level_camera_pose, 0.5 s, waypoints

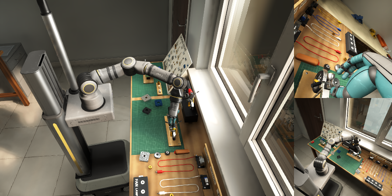R 103 853 718, 0 100 0, -43 0 -90, 26, tips 13 21 104, 20 59 105, 5 59 105. Base. Camera 998, -3 68 73, 100 5 0
R526713429500600500457500410026t500500500i500500500m500500500 B500500500

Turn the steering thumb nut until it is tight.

R526712429500600500469500405027t500499500i499500500
